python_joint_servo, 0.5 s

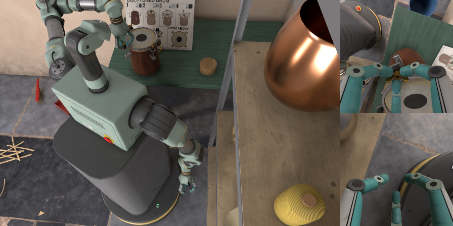R joints 17 20 -109 39 -134 47 117, 88 -314 333, -34 -25 -91, -28 95 -15, 36, tips 0 -26 146, 22 13 147, -22 13 147. L joints 108 56 -100 121 -113 108 102, 410 267 991, 0 0 -100, 30 95 -1, 16, tips 0 16 133, 13 -8 133, -14 -8 133. Torso joints 337. Base. Camera -249 -478 1839, 43 31 -85, 53 -85 -4
right.servo_j([0.296, 0.341, -1.901, 0.677, -2.341, 0.812, 2.044])
right.gripper.move(0.036)
right.move_thumb(0.000, -0.026, 0.146)
right.move_index(0.022, 0.013, 0.147)
right.move_middle(-0.022, 0.013, 0.147)
left.servo_j([1.885, 0.980, -1.746, 2.112, -1.978, 1.889, 1.772])
left.gripper.move(0.016)
left.move_thumb(0.000, 0.016, 0.133)
left.move_index(0.013, -0.008, 0.133)
left.move_middle(-0.014, -0.008, 0.133)
torso.move(0.337)
base.move(0.000, 0.000, 0.000)

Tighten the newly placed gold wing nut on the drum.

right.servo_j([0.296, 0.342, -1.902, 0.679, -2.342, 0.812, 2.045])
right.move_thumb(0.000, -0.026, 0.147)
right.move_index(0.023, 0.013, 0.147)
left.servo_j([1.976, 0.970, -1.867, 2.112, -1.922, 1.802, 0.643])
left.gripper.move(0.000)
left.move_thumb(0.000, 0.007, 0.126)
left.move_index(0.000, 0.000, 0.122)
left.move_middle(0.000, -0.001, 0.123)
